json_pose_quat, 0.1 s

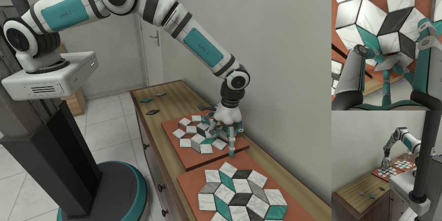R 712 -129 851, -3 2 -100, 95 30 -2, 29, tips 0 -23 133, 98 -32 140, 14 18 133, -13 17 133, -97 -32 141. Base. Camera 486 -600 1315, 0 82 -57, 100 -4 -6
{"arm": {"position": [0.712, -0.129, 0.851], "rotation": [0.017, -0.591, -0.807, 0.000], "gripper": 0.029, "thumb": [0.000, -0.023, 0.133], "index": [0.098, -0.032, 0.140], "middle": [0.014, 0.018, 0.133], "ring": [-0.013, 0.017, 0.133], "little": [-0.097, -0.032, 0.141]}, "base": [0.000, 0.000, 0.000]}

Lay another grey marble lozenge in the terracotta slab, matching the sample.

{"arm": {"position": [0.712, -0.129, 0.847], "rotation": [0.012, -0.584, -0.812, 0.000], "gripper": 0.014, "thumb": [0.000, -0.021, 0.132], "index": [0.099, -0.033, 0.139], "middle": [0.014, 0.015, 0.132], "ring": [-0.013, 0.014, 0.131], "little": [-0.099, -0.032, 0.140]}}
